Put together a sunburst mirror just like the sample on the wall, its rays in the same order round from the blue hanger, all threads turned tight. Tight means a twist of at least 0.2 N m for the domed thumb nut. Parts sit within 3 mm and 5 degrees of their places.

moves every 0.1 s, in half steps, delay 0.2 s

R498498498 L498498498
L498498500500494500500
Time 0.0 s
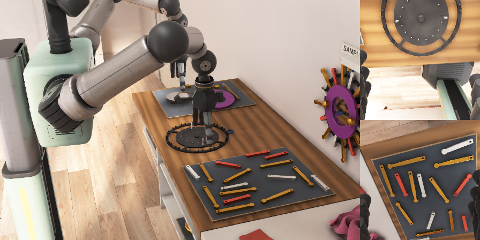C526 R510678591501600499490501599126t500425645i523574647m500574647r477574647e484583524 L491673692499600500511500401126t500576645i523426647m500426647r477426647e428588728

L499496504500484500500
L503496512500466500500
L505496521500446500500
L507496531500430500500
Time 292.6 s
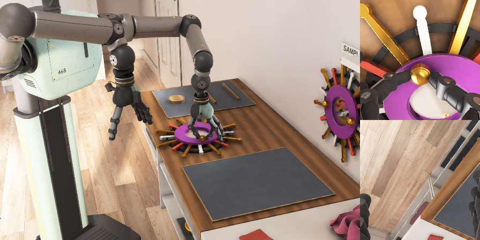C526 R449671592500600499565501576126t500425645i523574647m500574647r477574647e382577564 L512727676501600500403501523020t500520644i523423645m500482646r477422645e503631744

hold
L498498498500522502500
L498498498501550504500
L498498498500578502500
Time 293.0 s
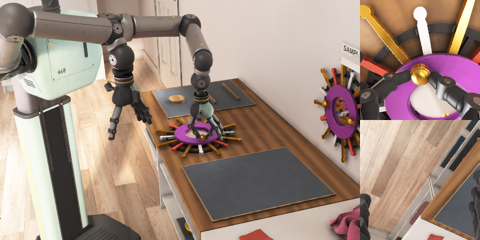C526 R448671591500600499565501576126t500425645i523574647m500574647r477574647e382576564 L512726676501600500403501523020t500520644i523423645m500482646r477422645e503631744

L498498500500600500500
L496498501500608498500e503494493
L496498501500610498500
L498498498500608498500
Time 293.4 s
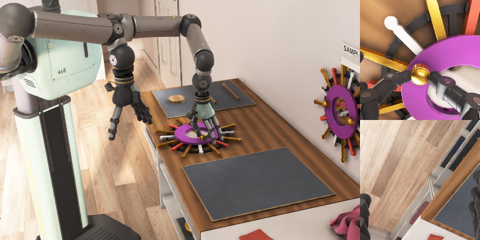C526 R449671591500600499565501576126t500425645i523574647m500574647r477574647e382576564 L512726676499600500428499570020t500520644i523423645m500482646r477422645e503631743

L498498498500610500500e503492493
L498498500500612500500
L498498500500608498500
L496498501500608498500e502492498
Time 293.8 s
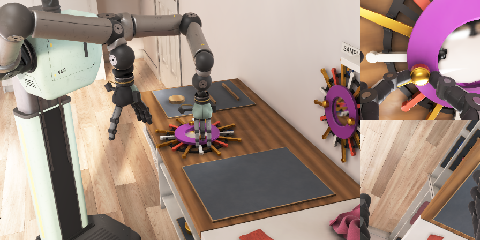C526 R449671591500600499565501576126t500425645i523574647m500574647r477574647e382576564 L512727676499600500513500599020t500520644i523423645m500482646r477422645e504629743

L496496501500612498500
L496496501500612500500
L498498500500610500500
L498498500500608498500e503492493
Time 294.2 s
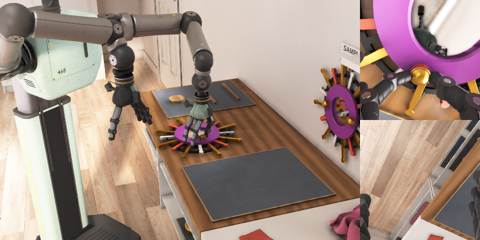C526 R449671591500600499565501576126t500425645i523574647m500574647r477574647e382576564 L512727676500600500575500566020t500520644i523423645m500482646r477422645e504628743

L498498500500608498500
L498498500500610498500
L498498500500610498500e503490493
L498498500500608498500
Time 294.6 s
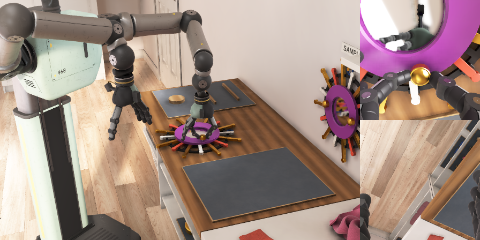C526 R448671591500600499565501576126t500425645i523574647m500574647r477574647e382576564 L512727676499600500598501479020t500520644i523423645m500482646r477422645e504626742

L498498500500608500500
L498496500500610500500
L498496500500612498500e503488493
L498498500500612498500
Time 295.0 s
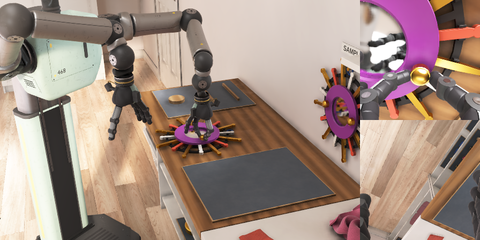C526 R448671591500600499565501576126t500425645i523574647m500574647r477574647e382577564 L512727676499600500552501414020t500520644i523423645m500482646r477422645e504625741

L498498500500610498500
L498498500500610498500
L498498500500610500500e503490493
L498498500500610500500
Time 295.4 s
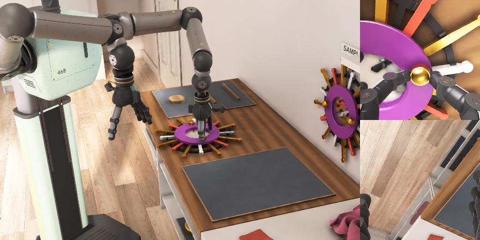C526 R449671591500600499565501576126t500425645i523574647m500574647r477574647e382577564 L512727676499600501481500402020t500520644i523423645m500482646r477422645e504623741

L498496498498606498500e501490494
L498496498498588498500
L498498500500562500500
L498498498500534500500
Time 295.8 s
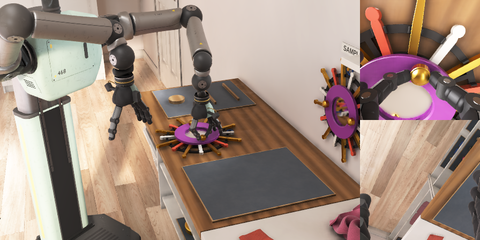C526 R449671591500600499565501576126t500425645i523574647m500574647r477574647e382577565 L512727676499600500415500447020t500520644i523423645m500482646r477422645e505621740

hold
hold
hold
L498496498500500500500t500486495m500523490
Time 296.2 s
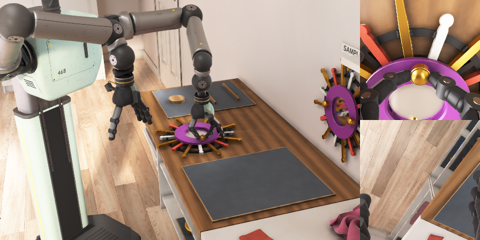C526 R449671592500600499565501576126t500425645i523574647m500574647r477574647e382577564 L512727676499600500404499474020t500520644i523423645m500482646r477422645e505620740

Lt500501500m500501500
Lm500499500
L498496500
Lt500500499
Lt500501500i500498499m500500499r500498499
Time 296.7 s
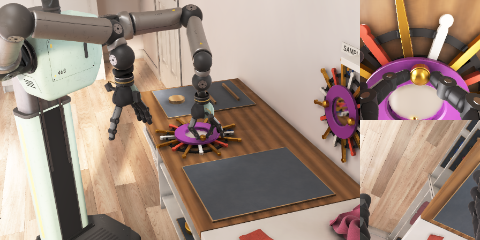C526 R449671591500600499565501576126t500425645i523574647m500574647r477574647e382577564 L512727676499600500403499474022t500521645i523423645m500481646r477422645e505620740

Lt500505500i500495498m500496500r500496498
Lt500508500i500486493m500493500r500487493
Lt500507500i500483491r500483490
Lt500504500i500487492r500484490
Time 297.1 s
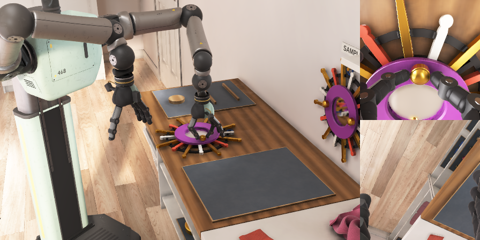C526 R449671591500600499565501576126t500425645i523574647m500574647r477574647e382577564 L512727676499600500404499474026t500523645i523421644m500479646r477420644e505620740

Lt500501500i500488491r500488491
Li500495496r500493494
Li500491492r500495496
Li500493494
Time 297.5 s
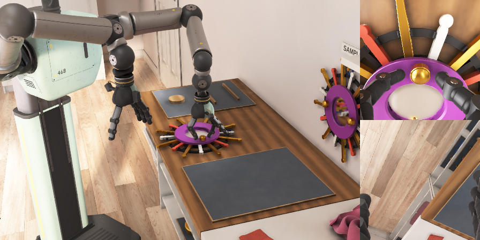C526 R449671591500600499565501576126t500425645i523574647m500574647r477574647e382577564 L512726676499600500404499474038t500529645i523405636m500473646r477404635e505620740

L498494498500488500500i500496496
L498492498500466500500i500497497
L496492501500438500500
L496496501502410500500i500499499e502504500
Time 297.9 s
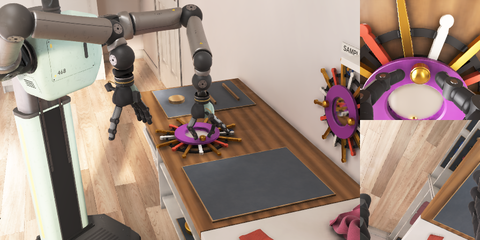C526 R449671591500600499565501576126t500425645i523574647m500574647r477574647e382577564 L512726676499600500405499470038t500529645i523399630m500473646r477397629e505620740

L498498500502394500500
L498498498500388500500
L498498500500388500500e500504500
L498498500500388500500
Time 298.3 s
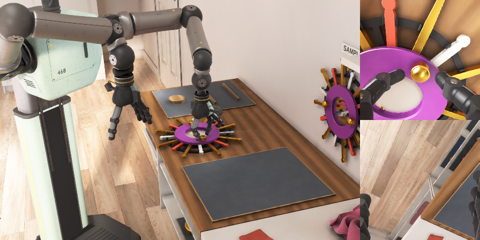C526 R449671592500600499565501576126t500425645i523574647m500574647r477574647e382577564 L512725676500600501439500421038t500529645i523397629m500473646r477398629e505621741

L498498498500390500500
L496498501500388502500
L498496498500388502500
L498498500500388500500e502506498
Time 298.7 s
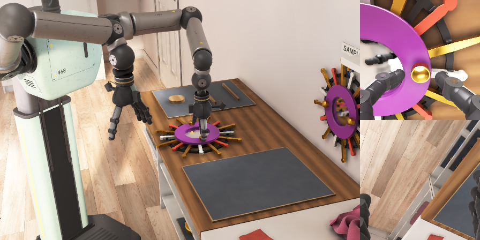C526 R449671591500600499565501576126t500425645i523574647m500574647r477574647e382577564 L512726676500600500518500402038t500529645i523397629m500473646r477398629e504623741

L498498500500388500500
L498498500500388502500
L498498500500388502500
L498498500502388500500e503504493
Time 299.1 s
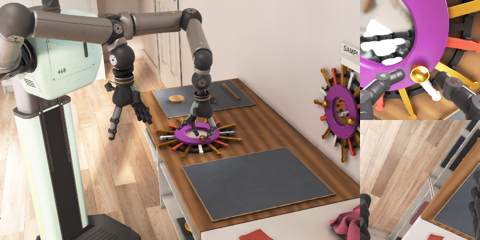C526 R449671591500600499565501576126t500425645i523574647m500574647r477574647e382576564 L512725676500600500579500439038t500529645i523397629m500473646r477398629e504625742

L498496498502390500500
L498496498500388500500
L498498500500390502500
L496498501500388502500e501506496
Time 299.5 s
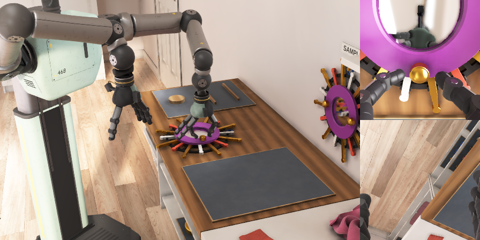C526 R449671592500600499565501576126t500425645i523574647m500574647r477574647e382577564 L512725676500600501596500529038t500529645i523397629m500473646r477398629e504626742

L496498501500388500500
L498498498500388500500
L498498500500386502500
L498496498500388500500e501504496
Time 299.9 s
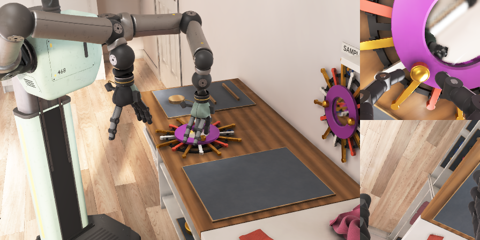C526 R449671592500600499565501576126t500425645i523574647m500574647r477574647e382576564 L512725676499600500553500585038t500529645i523397629m500473646r477398629e504628743

L498498500500390500500
L498498498500390500500e501504496
L496498501500388502500e503494493
L496500501500388502500
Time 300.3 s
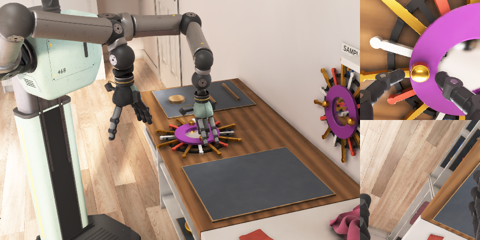C526 R449671591500600499565501576126t500425645i523574647m500574647r477574647e382576564 L512725676500600500462500593038t500529645i523397629m500473646r477398629e503629743

L498500498500402500500e503496493
L498504500500424500500
L498500498500452500500
L498500500500478500500
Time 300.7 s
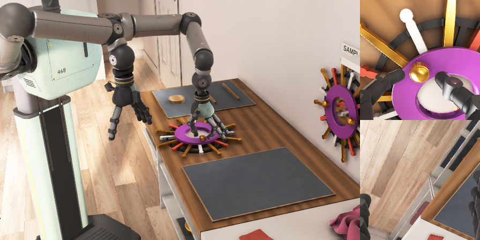C526 R449671591500600499565501576126t500425645i523574647m500574647r477574647e382576564 L512726676499600500407499537038t500529645i523397629m500473646r477398629e504629743

L498498500500496500500
hold
hold
L496500499t500497500m500503500
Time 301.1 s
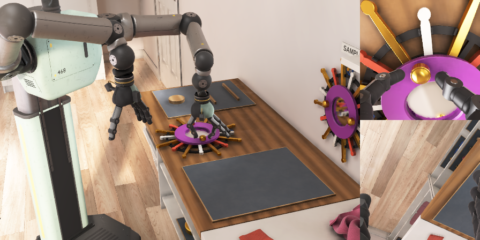C526 R449671591500600499565501576126t500425645i523574647m500574647r477574647e382576564 L512726676499600500401499516038t500529645i523397629m500473646r477398629e504629743

L496504499t500496500m500504500
Lt500496500m500504500
L498500502t500496500m500504500
L498498500t500496500m500504500
Lt500496500m500504500
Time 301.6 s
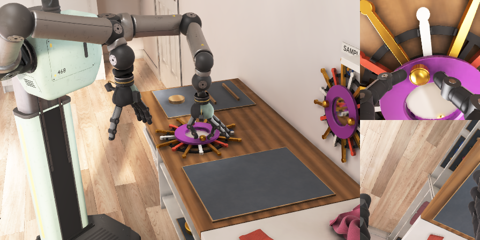C526 R449671591500600499565501576126t500425645i523574647m500574647r477574647e382576564 L512727676499600500401499516032t500526645i523397629m500476646r477398629e504629743

Lt500496500m500504500
Lt500496500m500504500
Lt500501500m500501500
L498498500500504500500t500490497i500503502m500516494r500501501
L498498498500522500500t500480491i500506505m500531484r500504504
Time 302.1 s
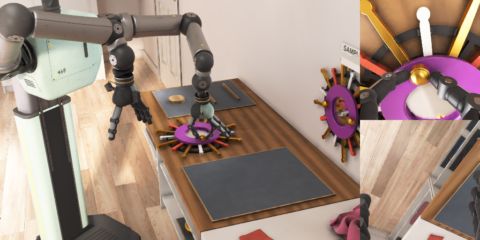C526 R449671591500600499565501576126t500425645i523574647m500574647r477574647e382576564 L512727676499600500401499516024t500521645i523397629m500480647r477398629e504629743

L496498499500548498500t500472486i500506505m500540476r500507506
L496496499500578498500i500506505r500508506
L496496499500600500500t500473487i500506505m500539477r500507505
L496496499500608500500i500507505r500506505e503492493
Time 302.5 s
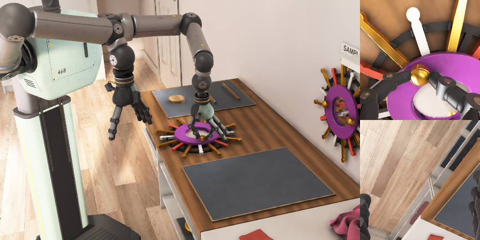C526 R449671591500600499565501576126t500425645i523574647m500574647r477574647e382576564 L512727676500600500409500540020t500519644i523403633m500482646r477402633e504629743

L496496499500612498500i500507504r500507504
L496496499500614498500i500507504r500507504
L496496499500612500500i500507504r500506504e503490493
L496496499500612500500i500507504r500507504
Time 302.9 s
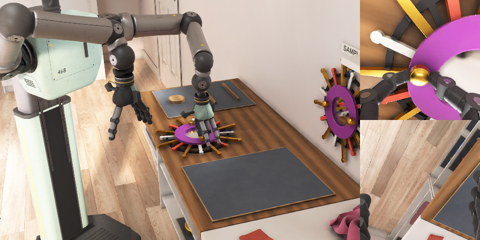C526 R449671591500600499565501576126t500425645i523574647m500574647r477574647e382576564 L512727676500600500466500594020t500519644i523411639m500482646r477411639e504628742

L494496499500612500500i500507504r500507503
L494496499500614498500i500507503r500503502e503490493
L494496499500612498500r500503501
L496496501500610500500r500503501
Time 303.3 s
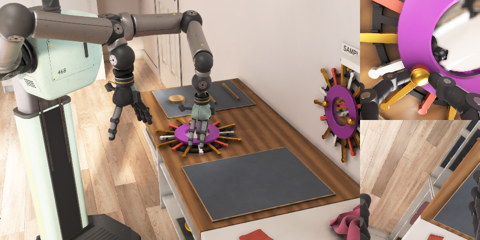C526 R449671591500600499565501576126t500425645i523574647m500574647r477574647e382576564 L512727676499600500548500588020t500519644i523418643m500482646r477419644e504627742

L496496501500612500500r500502500
L496496501500612498500r500502501e503488493
L496496501500612498500
L497496503500612500500
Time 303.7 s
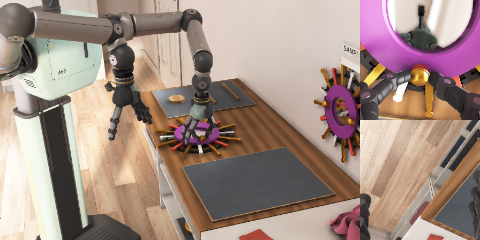C526 R449671591500600499565501576126t500425645i523574647m500574647r477574647e382576564 L512727676499600500594501534020t500519644i523422645m500482646r477422645e504625741

L497496503500612500500
L497496503500610498500e503486495
L497496503500612498500
L497498503500612498500
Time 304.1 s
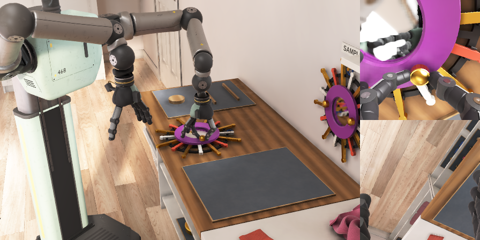C526 R449671591500600499565501576126t500425645i523574647m500574647r477574647e382576564 L512727676499600500583501444020t500519644i523422645m500482646r477422645e504623741

L498496502500610498500
L498496502500610498500e501488496
L498498502500610498500
L498496502500612498500
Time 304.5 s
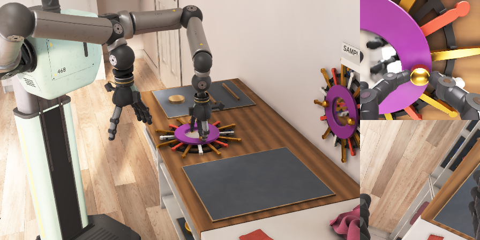C526 R449671591500600499565501576126t500425645i523574647m500574647r477574647e382576564 L512727676499600500514500401020t500519644i523422645m500482646r477422645e505621740

L498496502500612500500e502488491
L498498502500612500500
L498498502500608498500
L498496502500588498500e502486489
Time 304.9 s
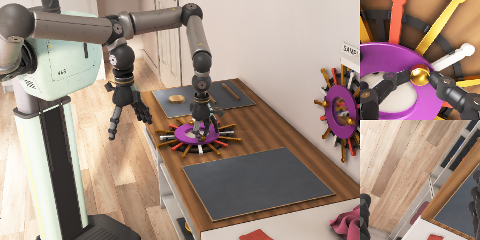C526 R449671591500600499565501576126t500425645i523574647m500574647r477574647e382577565 L512727676499600500444500417020t500520644i523422645m500482646r477422645e505619739

L498496500500562500500
L498498500500534500500
hold
hold
